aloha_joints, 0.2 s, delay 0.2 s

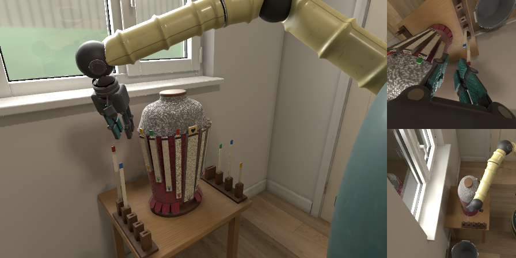R joints 128 -12 61 78 -64 -82 115, 720 267 375, 28 -30 -91, 64 76 -6, 24. Torso joints 430. Base. Camera 57 496 627, 75 -56 -35, -60 -80 0
[2.230, -0.202, 1.063, 1.362, -1.118, -1.425, 2.012, 0.22, 0.430, 0.000, 0.000, 0.000]

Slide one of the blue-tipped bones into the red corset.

[2.181, -0.139, 1.114, 1.419, -1.192, -1.328, 1.780, 0.24, 0.430, 0.000, 0.000, 0.000]
